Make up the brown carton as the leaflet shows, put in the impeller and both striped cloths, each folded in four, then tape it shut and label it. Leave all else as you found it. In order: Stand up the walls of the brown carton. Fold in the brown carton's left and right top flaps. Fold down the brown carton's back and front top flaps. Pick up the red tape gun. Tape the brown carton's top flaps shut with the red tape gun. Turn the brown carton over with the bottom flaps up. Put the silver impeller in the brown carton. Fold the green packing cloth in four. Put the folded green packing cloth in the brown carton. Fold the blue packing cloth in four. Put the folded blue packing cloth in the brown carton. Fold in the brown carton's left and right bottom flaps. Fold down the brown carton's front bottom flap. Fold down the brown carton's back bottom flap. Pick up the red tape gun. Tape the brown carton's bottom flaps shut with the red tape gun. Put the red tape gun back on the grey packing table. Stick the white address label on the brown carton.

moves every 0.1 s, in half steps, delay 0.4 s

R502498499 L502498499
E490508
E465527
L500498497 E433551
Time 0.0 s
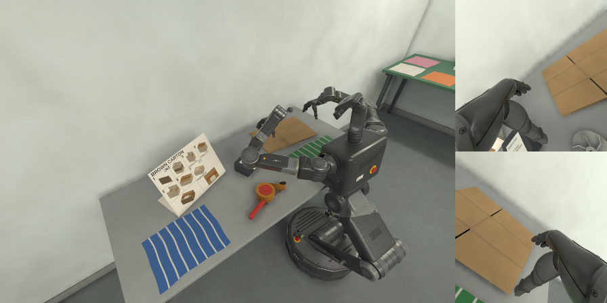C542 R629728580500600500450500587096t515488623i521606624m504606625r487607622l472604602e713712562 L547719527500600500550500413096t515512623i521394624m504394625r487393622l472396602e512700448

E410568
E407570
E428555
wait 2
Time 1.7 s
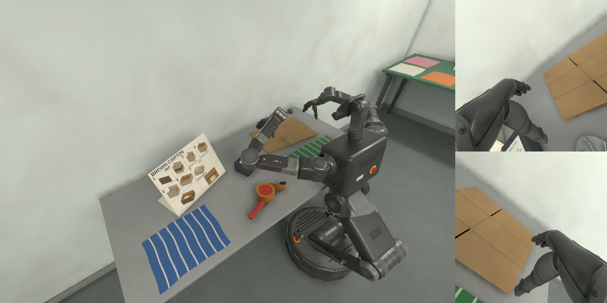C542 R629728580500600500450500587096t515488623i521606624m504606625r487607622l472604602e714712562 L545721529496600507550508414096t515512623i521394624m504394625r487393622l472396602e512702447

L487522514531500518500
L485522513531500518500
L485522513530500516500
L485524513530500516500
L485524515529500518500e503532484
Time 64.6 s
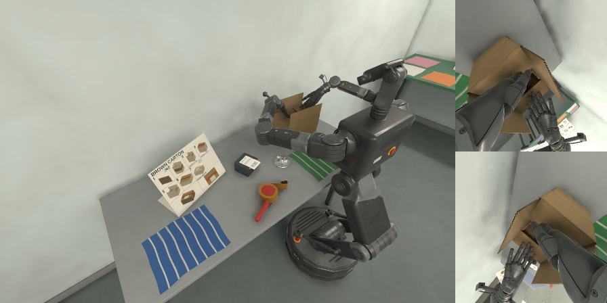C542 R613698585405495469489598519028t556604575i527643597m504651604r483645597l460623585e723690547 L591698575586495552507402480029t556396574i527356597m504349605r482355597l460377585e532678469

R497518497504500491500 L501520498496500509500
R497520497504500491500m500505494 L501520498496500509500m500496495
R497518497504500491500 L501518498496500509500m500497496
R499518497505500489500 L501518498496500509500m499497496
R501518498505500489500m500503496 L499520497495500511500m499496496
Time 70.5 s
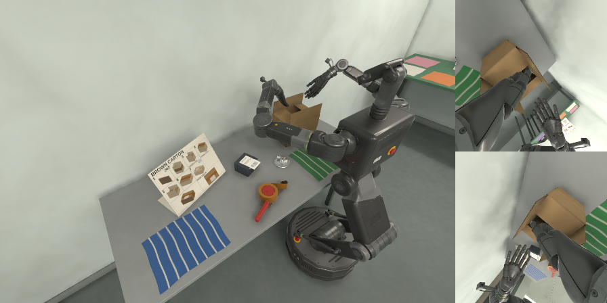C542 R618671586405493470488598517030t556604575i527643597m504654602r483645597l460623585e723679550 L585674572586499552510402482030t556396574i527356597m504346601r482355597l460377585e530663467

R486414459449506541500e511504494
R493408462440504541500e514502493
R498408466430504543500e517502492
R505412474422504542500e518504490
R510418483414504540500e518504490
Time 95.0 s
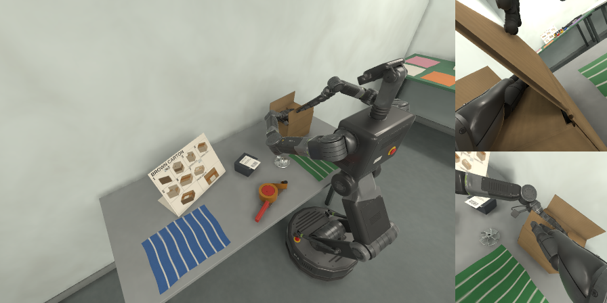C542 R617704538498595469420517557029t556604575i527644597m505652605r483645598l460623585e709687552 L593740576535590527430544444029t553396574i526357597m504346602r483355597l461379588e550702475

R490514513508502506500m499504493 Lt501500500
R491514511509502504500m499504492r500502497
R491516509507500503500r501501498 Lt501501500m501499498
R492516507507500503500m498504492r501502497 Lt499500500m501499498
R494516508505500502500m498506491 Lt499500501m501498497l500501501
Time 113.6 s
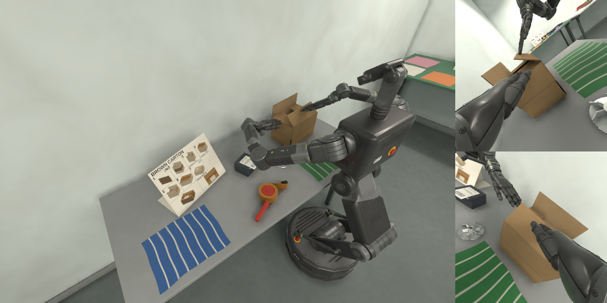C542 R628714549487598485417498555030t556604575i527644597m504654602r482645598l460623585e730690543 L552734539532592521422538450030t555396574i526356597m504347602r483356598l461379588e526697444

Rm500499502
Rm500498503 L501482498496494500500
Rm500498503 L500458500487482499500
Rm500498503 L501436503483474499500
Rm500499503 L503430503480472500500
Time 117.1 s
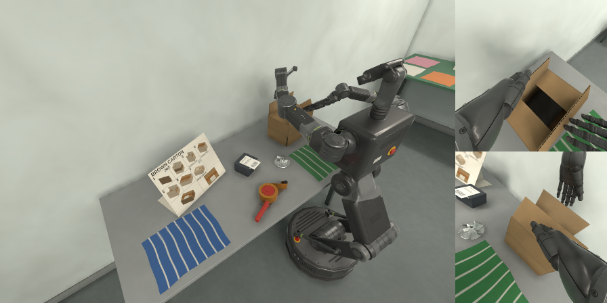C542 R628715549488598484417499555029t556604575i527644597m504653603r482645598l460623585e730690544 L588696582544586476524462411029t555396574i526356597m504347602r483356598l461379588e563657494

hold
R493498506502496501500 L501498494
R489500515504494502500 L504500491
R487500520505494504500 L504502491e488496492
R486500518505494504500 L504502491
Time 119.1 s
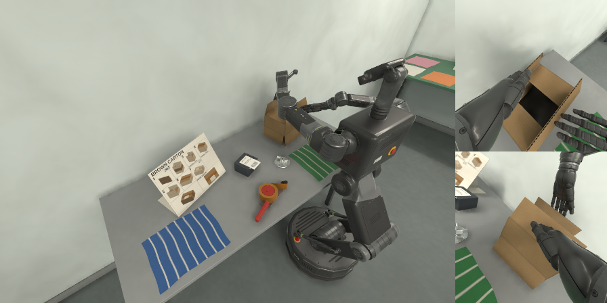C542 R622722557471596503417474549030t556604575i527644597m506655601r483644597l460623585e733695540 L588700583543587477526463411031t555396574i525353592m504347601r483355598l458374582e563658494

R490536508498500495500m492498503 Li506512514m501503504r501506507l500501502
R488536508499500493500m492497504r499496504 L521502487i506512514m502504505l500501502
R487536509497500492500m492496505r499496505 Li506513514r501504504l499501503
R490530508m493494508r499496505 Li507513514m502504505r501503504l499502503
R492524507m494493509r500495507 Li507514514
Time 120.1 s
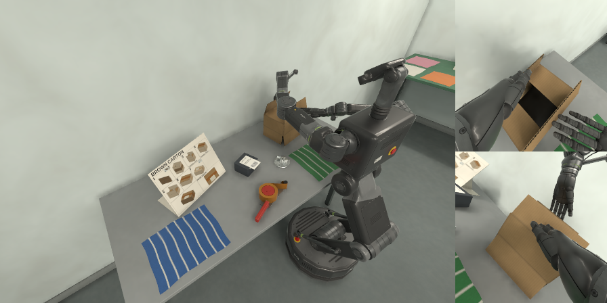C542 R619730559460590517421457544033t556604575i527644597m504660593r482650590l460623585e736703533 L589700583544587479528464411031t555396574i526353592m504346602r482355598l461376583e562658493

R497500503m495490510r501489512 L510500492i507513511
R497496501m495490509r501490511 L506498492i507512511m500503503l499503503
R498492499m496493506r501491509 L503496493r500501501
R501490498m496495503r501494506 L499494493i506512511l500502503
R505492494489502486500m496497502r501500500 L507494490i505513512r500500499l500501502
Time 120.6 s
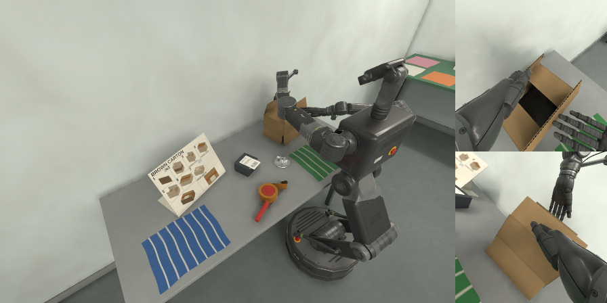C542 R619728559460590517421457543030t556604575i527644597m504654602r481646596l460623585e736702534 L589700583543587478528464411031t555396574i527354593m505347602r482356598l460376584e563658494

R514496482492506490500m495498500r500506495 L520494480501508498500i503513512m499499499r500499498
R521502472493508492500m495499499r499507493 L535496472500510500500i502513512m499498498r500498498
R525504469493508492500m495499498r499505494 L539498467500512500500i502513512
R527504470494510493500r500502498 L539500467498510499500i501512512
R527502470m496500499r499502497 L539502467499510497500i501511511m500499499
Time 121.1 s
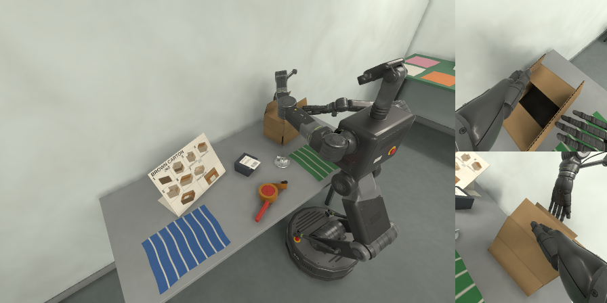C542 R620725557464592514419462544028t556604575i527644597m504649606r483638605l460623585e735700536 L588700582544587476526463411028t555396574i530357596m505349604r483357599l460378586e563658494

R527502470495508496500m496502498 L539502467496510498500i500512512
R527500470495508496500r498502497 L539504467496512498500
R520500476497508497500m497502500r498503496 L532504473i499511511
R510500487m497503498 L520506480i499510510l500499498
R502500496496504498500m497503498r498503495 L510506487i498509509l500499499
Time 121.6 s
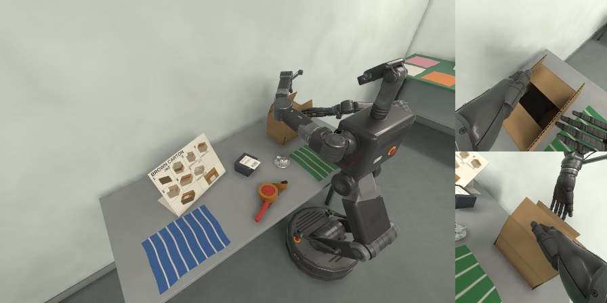C542 R627725550466593514421464549027t556604575i527644597m503649604r484643600l460623585e740699533 L595699577542587476521465409028t555396574i532358598m504347602r483355597l460379587e557658491

Rm497501499r498503495 Ll500499498
R499498502m497501499r499503495 Li497509509
Rr499503494 Li496509509
R502500496m497502499r499503494 Li496509509
R503500488502504501500r499503493 Li495509509
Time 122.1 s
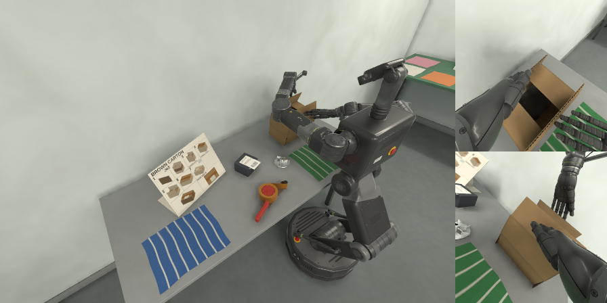C542 R630725546467593515422465552028t556604575i527644597m504650604r482644599l460623585e743698530 L600698574541587475518465408029t555396574i531358598m504346602r483355597l460377586e555658490

R504500482504504502500r499504493 Li495509509
R504500477505504502500m497503496r500502497 Li495508508
R502500481m497503496r501499503 Li497508507
R502500486502502501500m498504496 Li499505504
L502500495498502499500i500503502
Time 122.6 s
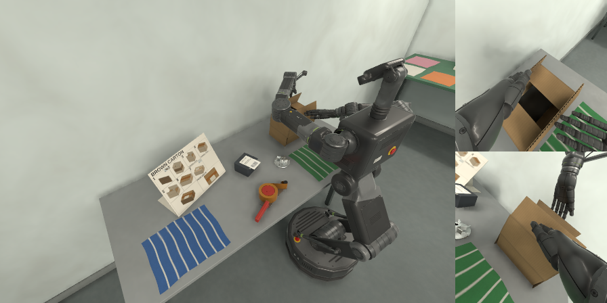C542 R630725545467593516423464552029t556604575i527644597m504651604r482646596l460623585e743698530 L600699573541587474518465408029t555396574i528358599m504346602r483355597l460377585e555658490

Rr500499501 Li501502502
Rr500500499 Li501503503
Rm499499501r500500499 L500498496i502503502
Rr500499500 Li502502502
R500496500500498500500m500499501r500500501 L502494496i502501501
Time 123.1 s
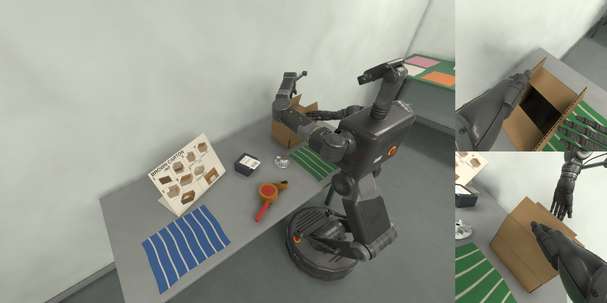C542 R631726542466592518424461552031t556604575i527644597m503655600r482646597l460623585e744700528 L600699573541587473517463409027t555396574i524362602m504346602r483355597l460377585e555659490

R510488507501488503500m500500499 L501476498i502500501
R521476516505478504500 L497454501i502500500
R530466522506472505500r500498502 L495438502i502499499
R529464524506470507500m501500501r500497503 L495438502502502501500
R520474518504478506500m501499502r500500499 L497462497505512502500i500497497
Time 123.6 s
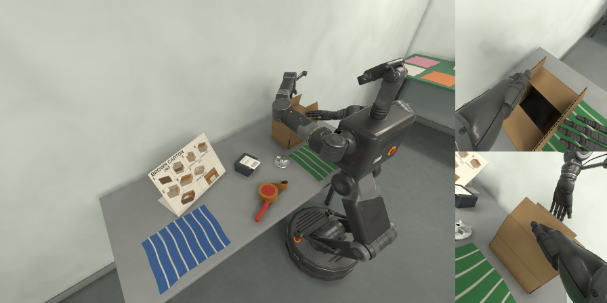C542 R631725542465592518424461551030t556604575i527644597m504654601r482646597l460623585e745700528 L600699573541587472517463409028t555396574i526360601m504346602r483355597l460377585e556659490

R509484513 L499484488511524505500i499497497
R502492505501494503500 L498500484515532507500
R500492504 L498504484515534507500
R502494505502496501500 L500504485515534507500e484506491
R502494505502496501500 L501502487515532507500e485502489
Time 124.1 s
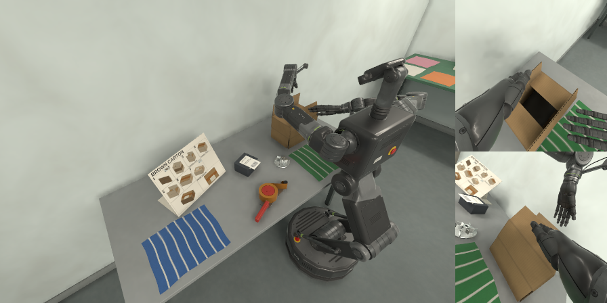C542 R637719547458590515417455533030t556604575i527644597m504654602r483643599l460623585e755681526 L600688573539588472512465407029t555396574i528358598m504346602r483355597l460377585e558653491

R502494505502496501500 L500502489515532507500
R502494505502496501500 L500502491515532507500
R501492507502496501500 L499502493515534507500
R501492507502496501500 L498502495515534507500
R502494505502496501500 L499502497515534507500
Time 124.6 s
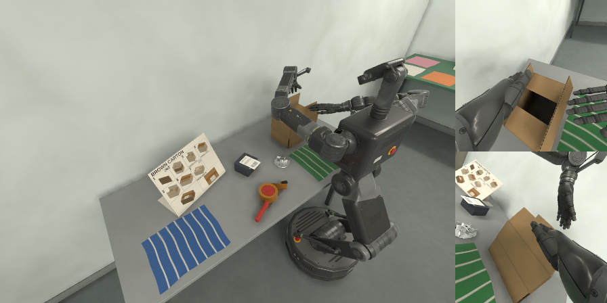C542 R637718549456589514416454530030t556604575i527644597m504653602r483644598l460623585e756678526 L599689571526593474488477404029t555396574i527356597m504346602r483355597l460377585e554655489

R502494505502496501500 L498500499515532505500
R502492505502496501500 L497500501515532505500
R500492504502496501500 L497500501515532507500
R500494504502496501500 L498500504515534507500
R500494504502496501500 L500500504516534507500
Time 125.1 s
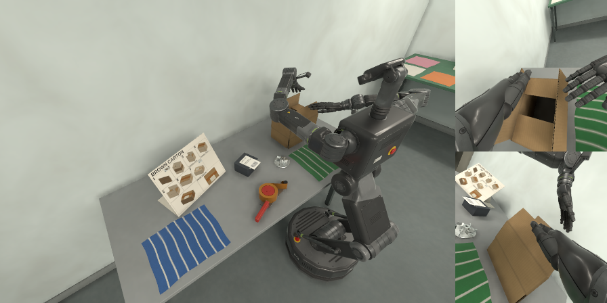C542 R638717551455588513416453526030t556604575i527644597m504653602r483644598l460623585e756677526 L599690570514597480462487409029t555396574i527356597m504346602r483355597l460377585e552657488

R502494505502496501500 L500498509516532507500
R502492505502496501500 L502498510515532507500
R502494505502496501500 L501498512515532507500
R502494505502496501500 L501498512515534507500
R499492506502496501500 L502496514515534507500
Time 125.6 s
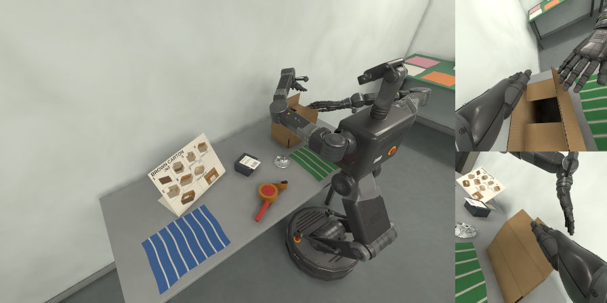C542 R638715553454588513415452523030t556604575i527644597m504653602r483644598l460623585e757675526 L598691572504599490438495421029t555396574i527356597m504346602r483355597l460377585e553660489

R500492504502496501500 L504494515515532507500
R499496502 L503494508509520504500
hold
hold
L499498497
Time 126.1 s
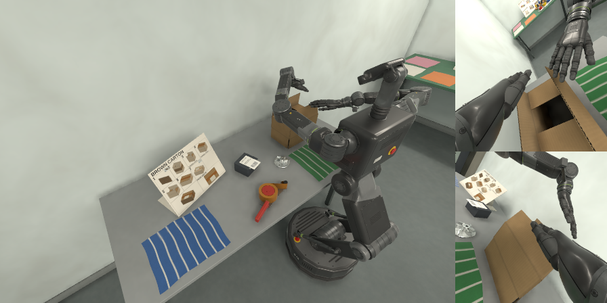C542 R639714555453587513415451519030t556604575i527644597m504653602r483644598l460623585e757674526 L599691577498600502419500441029t555396574i527356597m504346602r483355597l460377585e557661491

hold
hold
hold
hold
R500498496
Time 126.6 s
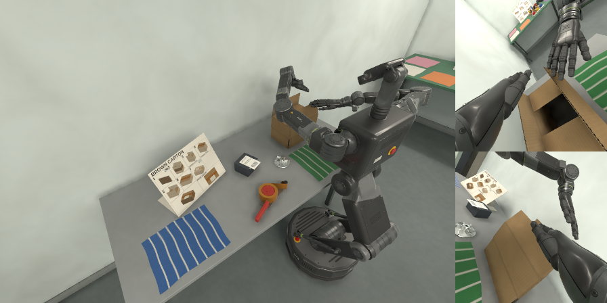C542 R639714556453587513415451518030t556604575i527644597m504653602r483644598l460623585e757674526 L599690578497600505416500446029t555396574i527356597m504346602r483355597l460377585e560661492

hold
R500498496
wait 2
Lt503502501i500502502
Lt519519511i498510510m500507506r500502503l500500501
Lt522547529i496521518m500521516r502511511l502502503
Lt500575543i495529521m500530517r503521517l506508510
Lt457588539i496527517m500530514r504525517l510515515
Lt442571521i498517509m500525508r503524513l509516513
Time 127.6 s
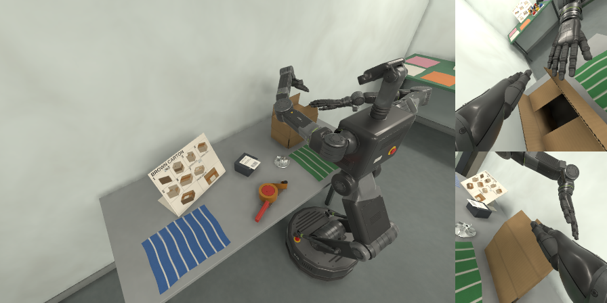C542 R639714555453587513415451518030t556604575i527644597m504653602r483644598l460623585e757674526 L599690578497600505416500446030t558397575i527358599m504347602r483355597l460377585e560661492

Lt459539505m500516505r502517507l506510508
Lt483518497r501510503l502503502
Lt491507498
Lm500501500
hold
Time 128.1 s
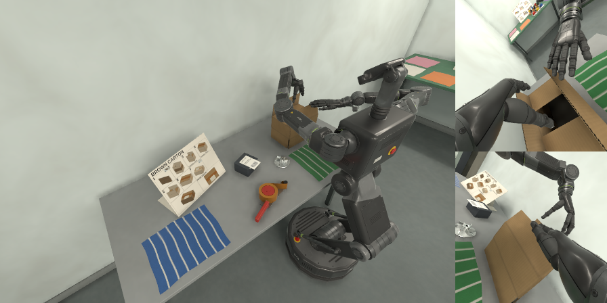C542 R639714555453587513415451518030t556604575i527644597m504653602r483644598l460623585e757674526 L599690578497600505416500446096t529502626i521393624m504388624r487386620l471395602e560661492

L499500497
R491496509502500501500 L496516500
R484496526504500502500 L493538506498500499500e508512506
R476496538505500502500 L491554511496502498500e516518507
R477498536 L491556511495502496500e518518508
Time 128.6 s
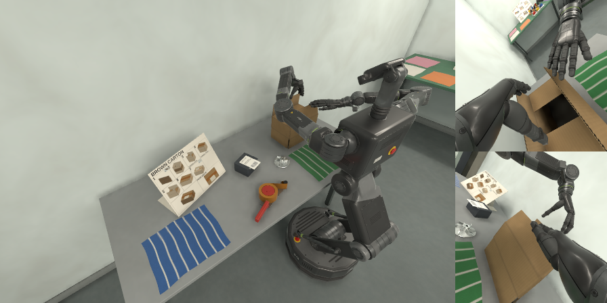C542 R639714555453587513415451518030t556604575i527644597m504653602r483644598l460623585e757674526 L599690578497600505416500446096t515512623i521394624m504394626r488393621l472396602e560661492

R485498524504500502500 L492554507e511518505
R493500510 L497552501e502518501
R498504499 L500550496
R500504496 L498550495
R500506496 L499552497
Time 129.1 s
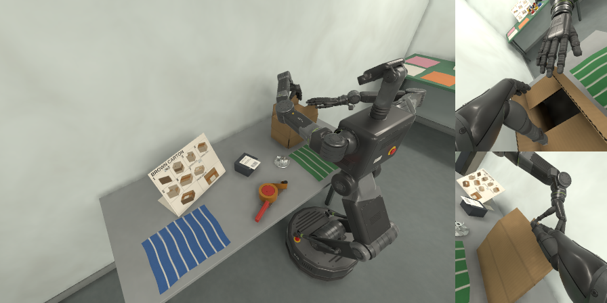C542 R635714563452586515415450517030t556604575i527644597m504653602r483644598l460623585e753678529 L597701580498600503415500447096t515512623i521394624m504394626r488393621l472396602e562664494

R499504497 L498552499
R498504499 L501552498
R496504498 L499548497e504520500
R495506502 L500534496
R490510507
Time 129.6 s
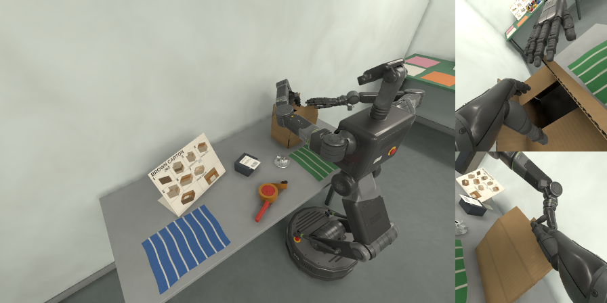C542 R635715563451586515416449517030t556604575i527644597m504653602r483644598l460623585e752679530 L597714581499600502415500447096t515512623i521394624m504394626r488393621l472396602e562670493

R488512512
R487512514
R490510513498502499500i500497502
R491510511i499497502
R491510509496500498500i499499500
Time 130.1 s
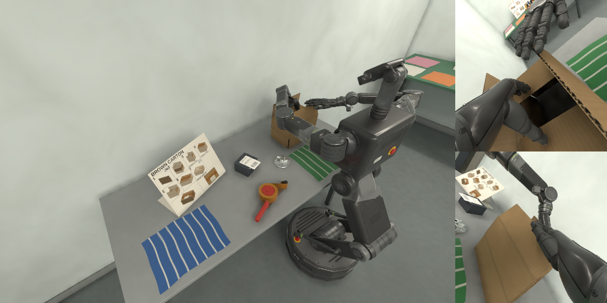C542 R634718565451586515416449517030t556604575i527644597m504653602r483644598l460623585e751680530 L597722581499600503415500447096t515512623i521394624m504394625r488393621l472396602e562674493

R494510508495500496500e489502510
R496508505i499500500 L499500497
R497504501 Lt501501500
hold
hold
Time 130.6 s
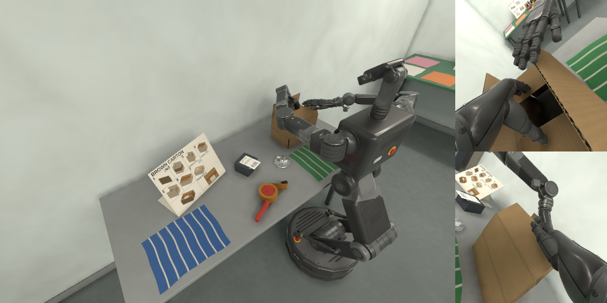C542 R631720568451586514415450518030t556604575i528645595m504653602r483644598l460623585e748684532 L597722581499600503415500447096t515512623i521394624m504393625r488393621l472396602e562674493

Ri498498503
R498502499i498497504
R497508503497500497500 L498498499m499501500
R493514506i498496505
R492518507495500496500i499496506
R495518506i499495506m500500499 L498488499
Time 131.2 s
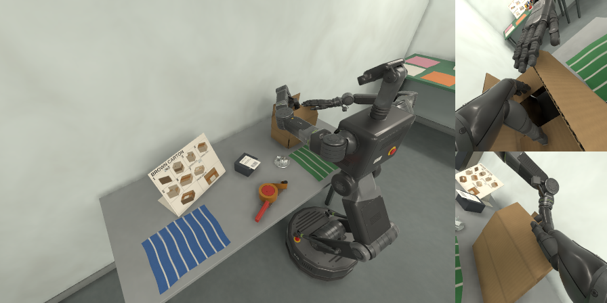C542 R631721569452587513415451518031t556604575i527646593m504653602r483644598l460623585e747684533 L597723581499600503415500447096t515512623i521394624m504393625r488393621l472396602e562674493

R497512503497500497500i499494508 L498466499e499470502
Rm501499500 L498444499t499501500e500458504
R500504496i499494507l500501499 L496432498t499500500m501500500e499454502
Ri500494507m500500501l500499500 L498432499
Ri500494507l500499500 L498434499
